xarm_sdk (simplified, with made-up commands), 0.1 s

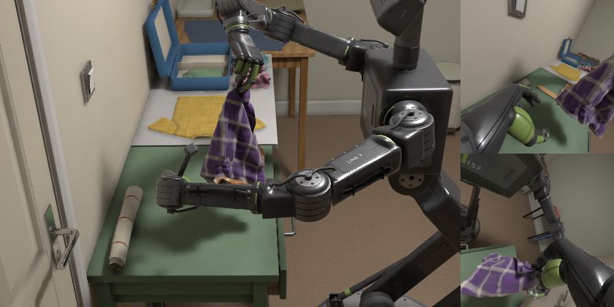R 435 17 1174, 27 23 -94, -64 77 1, 0, tips 11 36 124, 18 50 125, 5 51 124, -10 43 56, -22 42 51. L 565 190 979, -49 -59 -64, -77 63 0, 55, tips 15 -12 124, 24 -82 125, 7 -82 125, -10 -40 66, -21 -39 59. Base. Camera 398 1498 1828, 4 -87 -50, -100 -3 -3
right.set_servo_cartesian([434.8, 16.9, 1174.1, 179.7, 20.6, -140.0])
right.set_gripper_position(0)
right.move_thumb(11.4, 35.8, 124.1)
right.move_index(17.9, 49.9, 125.3)
right.move_middle(5.5, 50.5, 123.9)
right.move_ring(-10.1, 42.8, 55.8)
right.move_little(-21.9, 41.9, 50.9)
left.set_servo_cartesian([564.9, 189.7, 979.0, 179.7, -50.2, -129.1])
left.set_gripper_position(486)
left.move_thumb(15.3, -11.7, 123.9)
left.move_index(23.9, -81.7, 125.4)
left.move_middle(6.6, -81.6, 125.4)
left.move_ring(-9.6, -40.3, 65.6)
left.move_little(-21.2, -39.1, 59.4)
base.move(0.0, 0.0, 0.0)

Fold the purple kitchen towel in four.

right.set_servo_cartesian([434.8, 16.8, 1174.2, 179.7, 20.6, -140.0])
right.move_thumb(17.5, 59.0, 115.3)
right.move_index(19.5, 35.3, 119.4)
right.move_middle(5.1, 42.2, 119.4)
right.move_ring(-10.2, 42.6, 55.8)
right.move_little(-21.5, 41.9, 50.9)
left.set_servo_cartesian([565.2, 190.0, 978.9, 179.7, -50.2, -129.1])
left.move_thumb(15.3, -11.8, 123.9)
left.move_index(23.8, -81.4, 125.4)
left.move_middle(6.6, -81.7, 125.3)
left.move_ring(-9.7, -40.4, 65.1)
left.move_little(-20.9, -39.1, 59.3)
base.move(-0.1, 0.2, 0.0)
